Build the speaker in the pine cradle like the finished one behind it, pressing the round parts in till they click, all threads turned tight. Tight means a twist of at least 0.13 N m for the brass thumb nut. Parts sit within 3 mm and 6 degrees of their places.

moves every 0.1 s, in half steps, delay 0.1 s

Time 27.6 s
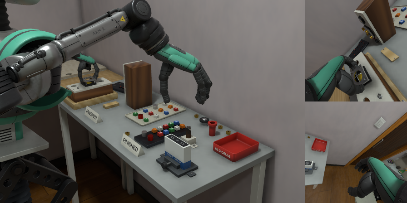C522 R520573438500600500600500505060t515509624i521584625m504584625r488585622l473587609e437543378 L424630649491599511417499445053t515489625i524421625m506421626r490458556l478458550e331568597

L500504500
L500508500
L500508500t499482497r500499500
hold
hold
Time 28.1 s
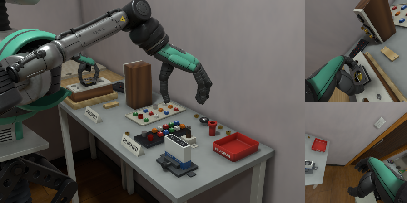C522 R520573438500600500600500505060t515509624i521584625m504584625r488585622l473587609e437543378 L424632649491599512417499445053t515489625i524421625m506421626r490457556l478458550e331569597

hold
L500506500
L500514500t501486498i499506499m500507498
Lt500495500i500502500m500503500
Lt500501500i500499500m500499500
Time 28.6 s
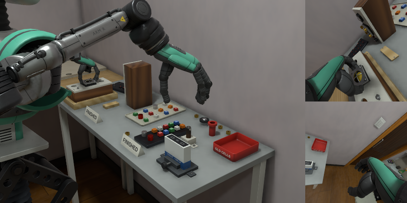C522 R520573438500600500600500505060t515509624i521584625m504584625r488585622l473587609e437543378 L424634649491599512417499445053t514489624i524421625m506421626r490457556l478458550e331569597

Lt500501500i500499500m500499500
Lt500501500i500498500m500498500
Lt500502500i500497500m500498500
L500500500t500505500i500494500m500493500r500501501l500501501
Lt501505500i500493500m500493500r500500503l501503503
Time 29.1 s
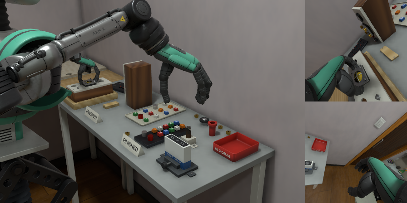C522 R520573438500600500600500505060t515509624i521584625m504584625r488585622l473587609e437543378 L424634649491599512417499445059t514492624i524418625m506418626r490457556l478458550e331569597

Lt501503500i500495500r500501504l500501504
Lt501500500r500503505l501502504
Lr500503504l500501505
Lr500502504
Lm500500499r500500502l500500503
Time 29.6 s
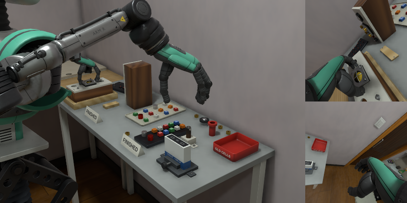C522 R520573438500600500600500505060t515509624i521584625m504584625r488585622l473587609e437543378 L424634649491599512417499445068t515495624i524412625m506412626r490460562l478461557e331569597

L500488500r500500502
L500474500r500500502l501500502e498486501
L500468500r500500502
L500470500r500499501
L499482498
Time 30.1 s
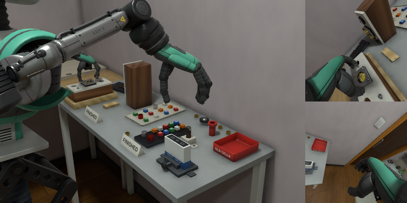C522 R520573438500600500600500505060t515509624i521584625m504584625r488585622l473587609e437543378 L424629649491599512417499445068t515495624i524412625m506412625r490460566l479461560e331567597

hold
hold
L511488483500502500500
L525478462500504500500
L543480438500508500500
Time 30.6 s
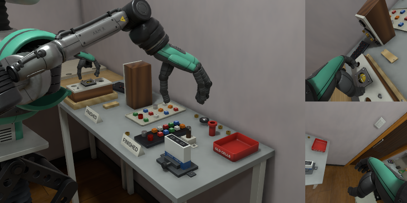C522 R520573438500600500600500505060t515509624i521584625m504584625r488585622l473587609e437543378 L426626647491599512416499446068t515495624i524412625m506412625r490460566l479461560e330567597

L553490421498510501500
L559496412499512503500
L561496411499512503500
L559496412498512501500
L558496413498512501500e547508512
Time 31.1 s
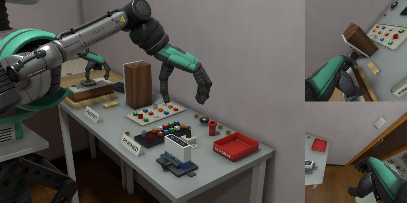C522 R520573438500600500600500505060t515509624i521584625m504584625r488585622l473587609e437543378 L441623625491599513411498454068t515495624i524412625m506412625r490460566l479461560e337569599

L557496416498512501500
L555494420498510501500
L543496435498508501500
L530496456498506501500
L514498478
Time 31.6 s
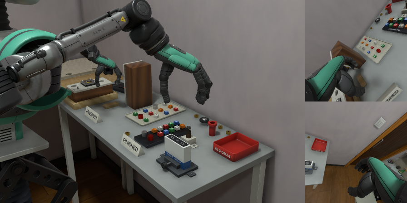C522 R520573438500600500600500505060t515509624i521584625m504584625r488585622l473587609e437543378 L454622605491599512407496462068t515495624i524412625m506412625r490460566l479461560e349572602

hold
L500500500
hold
B500500499
B503496492
B509489479
B516481463
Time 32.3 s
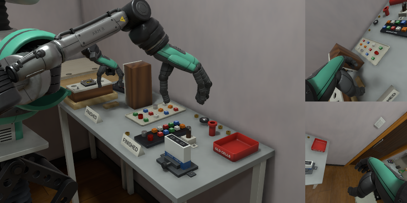C522 R520572437501600500600500504060t515509624i521584625m504584625r488585622l473587609e437543377 L457622603492599512407496464068t515495624i524412625m506412625r490460566l479461560e353573602

B521475449
B524469439
B527465432
B528463428
B528464427
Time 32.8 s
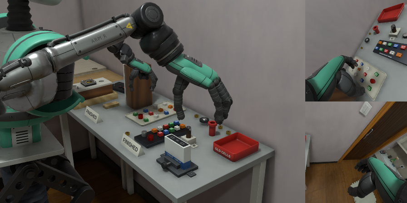C522 R527573410500600500599500485060t515509624i521584625m504584625r488585622l473587609e434543367 L496622585494599513402496482068t515495624i524412625m506412625r490460566l479461560e394573603

B526466431
B524470439
B520475450
B515482463
B508489478
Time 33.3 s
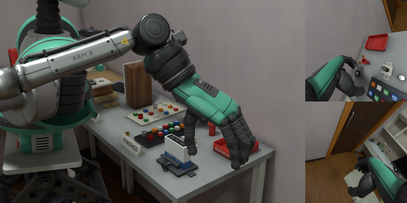C522 R527573375500600500593500462060t515509624i521584625m504584625r488585622l473587609e426543355 L539622552497599514400496506068t515495624i524412625m506412625r490460566l479461560e444573595

hold
hold
hold
hold
hold
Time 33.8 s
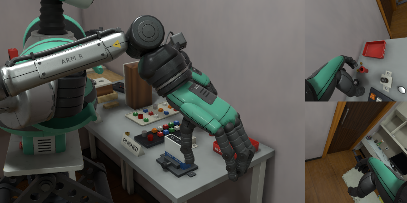C522 R525572369500600500591499459060t515509624i521584625m504584625r488585622l473587609e424543354 L544622546498599514401496510068t515495624i524412625m506412625r490460566l479461560e451573592

hold
hold
hold
hold
hold
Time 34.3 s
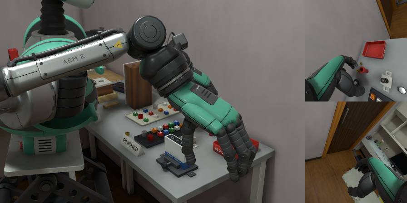C522 R526573369500600500591500459060t515509624i521584625m504584625r488585622l473587609e424543354 L544622546498599514401496510068t515495624i524412625m506412625r490460566l479461560e451573592

L524504508496484498500t500495500i500504500m500505500
L548508514491468494500t500494500i500510500
L563518518487454492500t500494500i500505500m500505500
L564528520486446493500t500495500i500505500m500505500
L543540514487450494500t500496500i500503500m500505500
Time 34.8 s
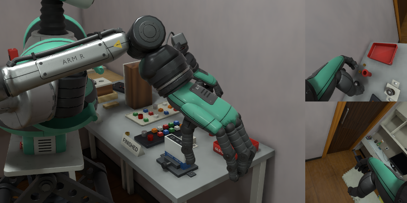C522 R526573369500600500591500459060t515509624i521584625m504584625r488585622l473587609e424543354 L553624548498600508401499489057t515490624i524419626m506416625r490460566l479461560e457576589

L517550508489460495500t500499500i500501500m500500501
L502552503495476496500t500494500i499503500m500502500r500500499l500500499
L498544501t500499500i500501500r500500501l500500499
L500526500t500496500i500503500m500503500r500500499
Lt500501500i501500500m500501500r500500501l500500501
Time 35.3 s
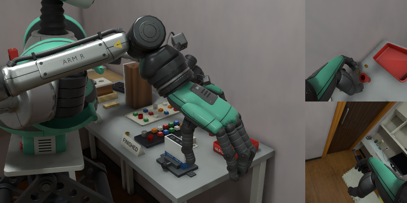C522 R526573369500600500591500459060t515509624i521584625m504584625r488585622l473587609e424543354 L558636550500600500408500461048t515484624i523422626m506420625r490460565l479461559e461582585

Li500499500
Li500499500
hold
hold
L499516498e502498499
L499532498
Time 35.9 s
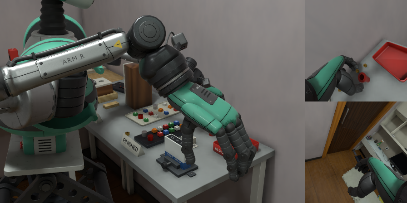C522 R526573369500600500591500459060t515509624i521584625m504584625r488585622l473587609e424543354 L558638550500600500408500461048t515485624i524422626m506421625r490460566l479461560e461583584

L500536500
L500530500t500497500i500503500m500503500
L500518500t500495500i500505500m500505500
L500506500500502500500i500505500m500505500
Lt500496500i500506500m500505500
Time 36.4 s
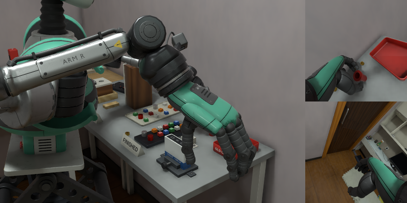C522 R526573369500600500591500459060t515509624i521584625m504584625r488585622l473587609e424543354 L558645549500600500408500461042t515482624i524425626m506425625r490460566l479461560e461585583

L498498501500498500500t500496500i500506500m500505500
Li500506500m500505500
Lt500496500i500506500m500505500
Lt500496500i500506500m500505500
Lt500501500i500501500m500505500
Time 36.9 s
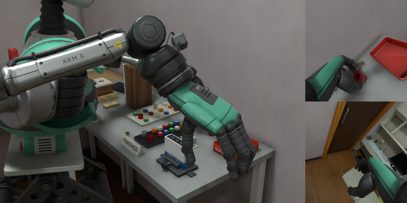C522 R526573369500600500591500459060t515509624i521584625m504584625r488585622l473587609e424543354 L558645549500600500408500461031t515478624i524433626m506432625r490460566l479461560e461585583

Lt500496499i499503499m500501499r500500499l500500499
Lt501489497i499505498m500503498r500500497l501500498
Lt501483497i499507498m500504498l501500497
Lt501485497m500505498r500500497
Li499508498m500506498r500500497l501500497
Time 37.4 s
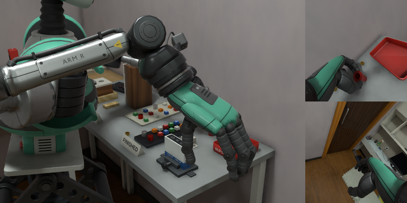C522 R526573369500600500591500459060t515509624i521584625m504584625r488585622l473587609e424543354 L558645549500600500408500461028t515476624i524434626m506433625r490460564l479461558e461585583

L500498500r500500497
L500490500t502486497r500500497l501500498
L500478500i498509498r500500497l500500498
L500466500t502485497m500507498l500500498
L500458500r500499497l500500498
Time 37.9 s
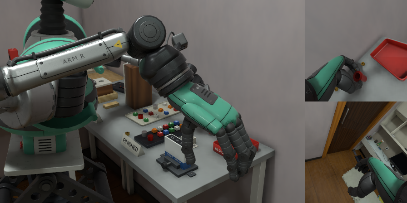C522 R526573369500600500591500459060t515509624i521584625m504584625r488585622l473587609e424543354 L558642549500600500408500461028t515476624i524434626m506433625r490460560l479461554e461584584

L500458500l500499498
L500464500
L500478500
Lt502484496r499499499l500499499
hold
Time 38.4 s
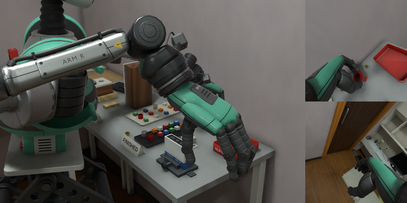C522 R526573369500600500591500459060t515509624i521584625m504584625r488585622l473587609e424543354 L558634549500600500408500461028t515476624i524434626m506433625r490459557l479460552e461581585

hold
Li499509497r500498499l500499499
Le494530492
L502498499e491552482
L502498499500502500500e490560478
Le491556475
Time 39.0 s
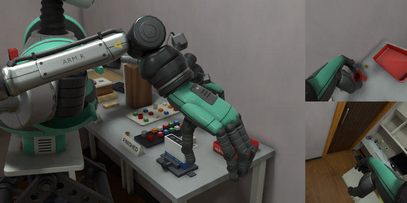C522 R526573369500600500591500459060t515509624i521584625m504584625r488585622l473587609e424543354 L558634549500600500408500461028t515476624i524434625m507433625r490457556l478458551e460587583

Le492558470
Le492558462
Le493558457
L500498500e495556453
L502498499502500499500e497554449
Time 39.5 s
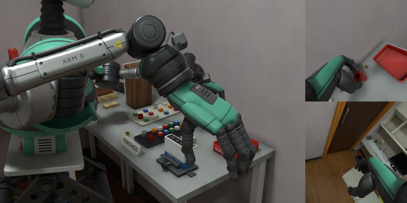C522 R526573369500600500591500459060t515509624i521584625m504584625r488585622l473587609e424543354 L558634549500600499408500461028t515476624i524434625m507433625r490457556l478458551e458602574

Le498552443
Le499548438
L500490500e503538440
L498464501500496500500
L497434499500490500500e524484501
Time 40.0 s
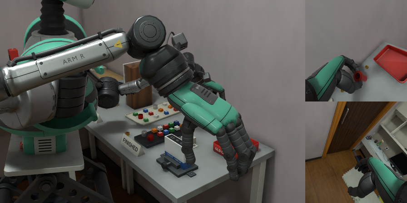C522 R526573369500600500591500459060t515509624i521584625m504584625r488585622l473587609e424543354 L558632549500600499408500461028t515476624i524434625m507433625r490457556l478458551e458615559

L495408503502488499500e535470513
L485398510500486500500e534470511
L462406523500482500500e517478515
L438426537500480500500
L418456550500480500500
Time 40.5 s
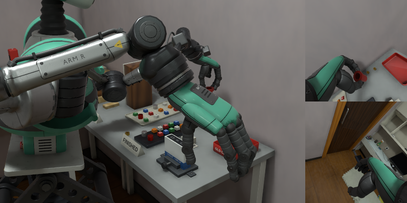C522 R526573369500600500591500459060t515509624i521584625m504584625r488585622l473587609e424543354 L553609553501600500414501449028t515476624i524434625m507433625r490457556l478458551e464609561

L408480557498482501500
L403494560498484501500
L403498560501484502500
L405500559501484502500
L405502559499484503500
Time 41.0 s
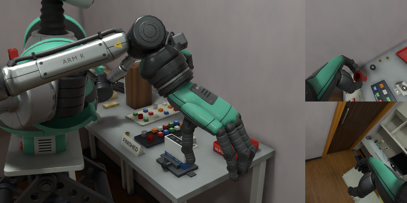C522 R526573369500600500591500459060t515509624i521584625m504584625r488585622l473587609e424543354 L528604568501600499424501435028t515476624i524434625m507433625r490457556l478458551e450612568

L403502560499484503500
L403500560500484500500
L405500559500484500500
L405500559499484503500
L405500559499484503500e416498496
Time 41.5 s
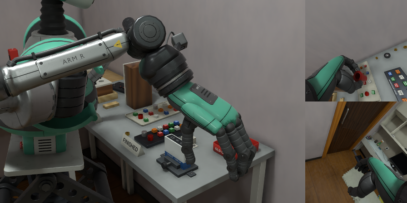C522 R526573369500600500591500459060t515509624i521584625m504584625r488585622l473587609e424543354 L502605584502600498434500425028t515476624i524434625m507433625r490457556l478458551e428616570

L405502559501484502500e400482505
L406500561501484502500e393472502
L407500559498486501500e399470493
L407498559498484501500e413476481
L407500559500484500500e426484472
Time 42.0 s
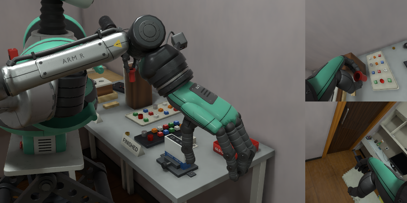C522 R526573369500600500591500459060t515509624i521584625m504584625r488585622l473587609e424543354 L477605600502600498446499416028t515476624i524434625m507433625r490457556l478458551e403612568

L409498561501484502500e445496465
L407500562501484502500e466504463
L407498562500484500500e478508467
L406500561498482501500e482506473
L406500561498482501500e485500481
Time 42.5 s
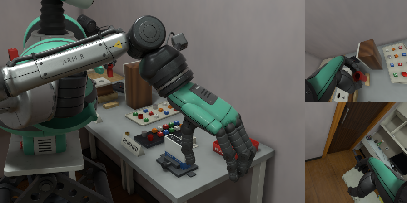C522 R526573369500600500591500459060t515509624i521584625m504584625r488585622l473587609e424543354 L451605617502600498460499409028t515476624i524434625m507433625r490457556l478458551e390611559

L407500562501484502500e484498487
L407500562501484502500e486496493
L406498561500484500500
L406498561500484500500
L409502561501482502500
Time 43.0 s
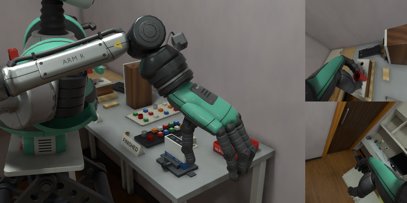C522 R526573369500600500591500459060t515509624i521584625m504584625r488585622l473587609e424543354 L425605632503600497474498403028t515476624i524434625m507433625r490457556l478458551e386611556

L410510560499482503500
L424526551498482501500
L456550532500486500500
L486568512501490502500
L499564503
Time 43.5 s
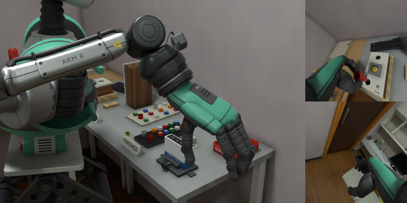C522 R526573369500600500591500459060t515509624i521584625m504584625r488585622l473587609e424543354 L406613644503600496488497401028t515476624i524434625m507433625r490457556l478458551e385610556

L503546501
L503524501
hold
hold
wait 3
L500498500
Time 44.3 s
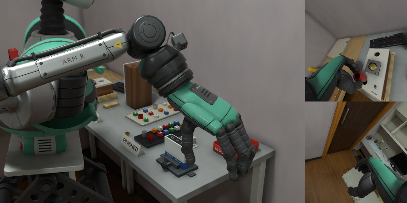C522 R526573369500600500591500459060t515509624i521584625m504584625r488585622l473587609e424543354 L407621644502600497489497401028t515476624i524434625m507433625r490457556l478458551e386613551

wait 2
L492506498
L483512497
L485518496
L493518497
hold
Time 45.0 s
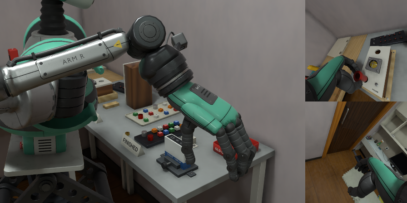C522 R526573369500600500591500459060t515509624i521584625m504584625r488585622l473587609e424543354 L404624643502600497489497401028t515476624i524434625m507433625r490457556l478458551e385614549

L500504500t501484496i499508498m499507497
hold
hold
hold
L498502501
L498506501
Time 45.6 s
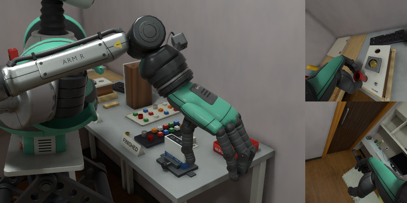C522 R526573369500600500591500459060t515509624i521584625m504584625r488585622l473587609e424543354 L404625643502600497489497401027t515476624i524434625m506434625r490457556l478458551e385614549

L500508500
L500508500
L500508500
hold
L497508499
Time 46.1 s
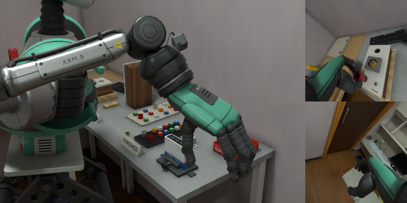C522 R526573369500600500591500459060t515509624i521584625m504584625r488585622l473587609e424543354 L404626643502600497489497401027t515476624i524434625m506434624r490457556l478458551e386614548

Lm500506499
L497506499
L497500499
L498494501
L500494500
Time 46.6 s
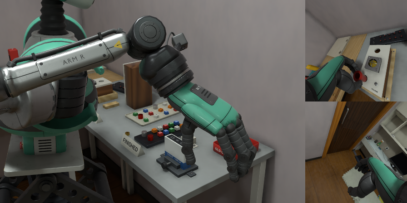C522 R526573369500600500591500459060t515509624i521584625m504584625r488585622l473587609e424543354 L404625643502600497489497401027t515476624i524433626m506433625r490457556l478458551e385614548

L500496500
hold
L500498500
hold
hold
L500504500
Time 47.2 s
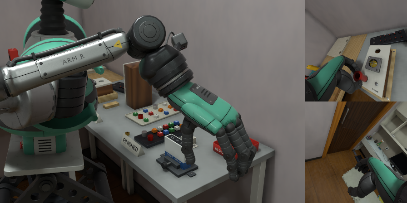C522 R526573369500600500591500459060t515509624i521584625m504584625r488585622l473587609e424543354 L404625643502600497489497401027t515476624i524433626m506433625r490457556l478458551e385614549

L500506500
L500508500
L500508500
hold
hold
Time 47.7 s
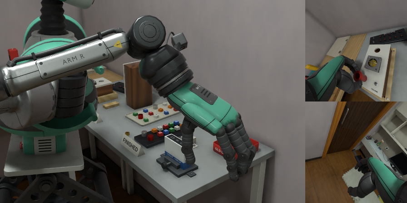C522 R526573369500600500591500459060t515509624i521584625m504584625r488585622l473587609e424543354 L404627643502600497489497401027t515476624i524433626m506433625r490457556l478458551e386615548

hold
L500512500
L500526500
L500534500
L501534502
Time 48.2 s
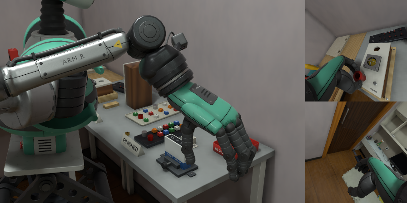C522 R526573369500600500591500459060t515509624i521584625m504584625r488585622l473587609e424543354 L404630643502600497489497401027t515476624i524433626m506433625r490457556l478458551e386615547

L500528500
L500520500t501489498i499507499m500505498
L500512500t500496499i500502499m500502499
Lt500501500i500499500m500499500
Lt500501500i500498500m500498500
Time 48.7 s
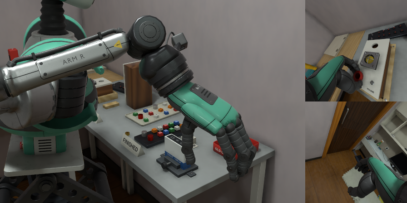C522 R526573369500600500591500459060t515509624i521584625m504584625r488585622l473587609e424543354 L404636643502600497489497401028t515477624i524433626m506433625r490457556l478458551e387617544

Lt500501500i500498500m500497500
Lt500502500i500497500m500497500
Lt500505500i500492500m500493500r500501501l500501501
Li499492500m500492500r500501502l501503503
Lt500502500i499492500m501493500r500502506l500501504
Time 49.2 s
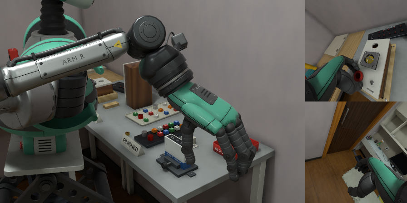C522 R526573369500600500591500459060t515509624i521584625m504584625r488585622l473587609e424543354 L404636643502600497489497401038t515481624i524428626m506428625r490457556l478459551e387617544

Lm501495500r500501504l500501503
Lt500499500r500503504l501500506
L501502502r500502504
Li500501500m500500501l501500504
Lm500501501
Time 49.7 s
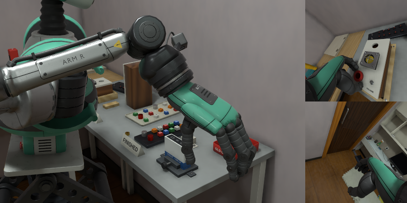C522 R526573369500600500591500459060t515509624i521584625m504584625r488585622l473587609e424543354 L404636643502600497489497401044t515481624i523422625m507422625r490461563l479461558e387617544

Li500502500r500499501
L500502500i500502500m500501501r500499501
Lm500501501r500499501
L499496498m500502500
L499484498r500500501
L501480497501500502500t500495500i500506500m500506499
L502486496505500504500t500489500i500511500m500511500
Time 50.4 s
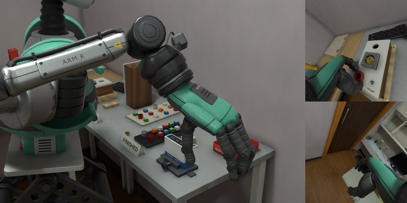C522 R526573369500600500591500459060t515509624i521584625m504584625r488585622l473587609e424543354 L404634643502600497489497401041t515481624i523425625m507425626r490460566l479461559e387617545

L501494494507500503500t500489500i500512500m500512500
L502498496503502501500i500505500m500507500
Lt500496499i500503499m500502499r500500499
L500500500500500500500t500500501i500503500m500502500r500499500
Lt500501500i500501500m500501500
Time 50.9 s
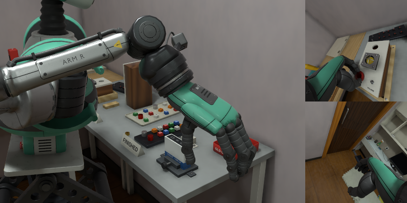C522 R526573369500600500591500459060t515509624i521584625m504584625r488585622l473587609e424543354 L404633643500600500489500401018t515469624i523436625m507436625r490460566l479461559e386617544

L500500500t500496499i500503499m500503499r500500499l500500499
Lt500497500i500502500m500502500r500501500l500501500
Lt500495499i500502500m500502500r500501500
L500504500t501491498i500504499m500504499r500500498l500500498
L500510500t500500501i501500500m500500501r500499500l500500501
L500514500t500502501m500499501l500500501
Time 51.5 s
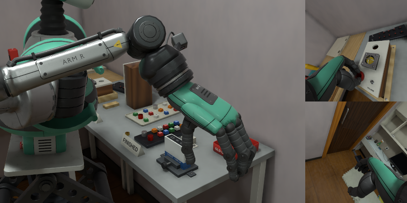C522 R526573369500600500591500459060t515509624i521584625m504584625r488585622l473587609e424543354 L404633643500600500489500401009t515465623i523440625m507440625r490460565l479461559e387617543

L500516500i500498501m500498501
L500524500t499505501
L498530501t499506501
L498532501t500507502i500498501m500497501
Lt500508502
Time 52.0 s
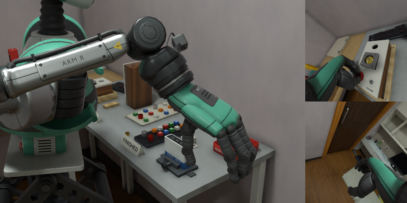C522 R526573368500600500591500459060t515509624i521584625m504584625r488585622l473587609e424543354 L404634643500600501489501401007t515463623i523440625m506440625r490459566l479461560e387617543

L498524501t500509503e496498493
L498508501
L497496499t500517503i500491501m500491501
L497486499t500525501i500484500m500486500
L499482498t500521499
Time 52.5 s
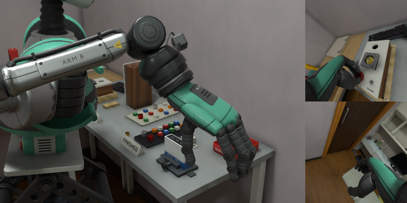C522 R526573369500600500591500459060t515509624i521584625m504584625r488585622l473587609e424543354 L404634643500600500489500401016t515468625i524438626m506437626r490459566l479461560e386617543

Lt500506499
Lt500498499i500498500
L500500500t500495500
hold
hold
